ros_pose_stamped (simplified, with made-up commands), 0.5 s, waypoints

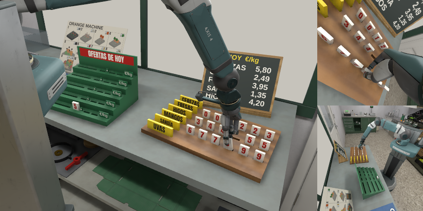R 236 -576 49, -41 5 -91, 71 -61 -35, 0, tips 16 37 124, 16 58 125, 7 44 71. Base. Camera -441 -326 567, 87 -1 -49, 0 -100 2
pose: {position: {x: 0.2357, y: -0.5756, z: 0.0492}, orientation: {x: -0.880, y: -0.427, z: 0.175, w: 0.115}}
gripper: {position: 0.0000}
thumb: {thumb_x: 0.0160, thumb_y: 0.0368, thumb_z: 0.1241}
index: {index_x: 0.0158, index_y: 0.0583, index_z: 0.1252}
middle: {middle_x: 0.0066, middle_y: 0.0436, middle_z: 0.0706}
base: {forward: 0.0000, left: 0.0000, turn_left: 0.000}

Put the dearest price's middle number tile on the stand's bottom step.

pose: {position: {x: 0.2419, y: -0.5665, z: 0.0672}, orientation: {x: -0.877, y: -0.432, z: 0.175, w: 0.114}}
thumb: {thumb_x: 0.0162, thumb_y: 0.0418, thumb_z: 0.1225}
index: {index_x: 0.0170, index_y: 0.0525, index_z: 0.1234}
middle: {middle_x: 0.0066, middle_y: 0.0436, middle_z: 0.0666}
base: {forward: -0.0001, left: 0.0000, turn_left: 0.000}
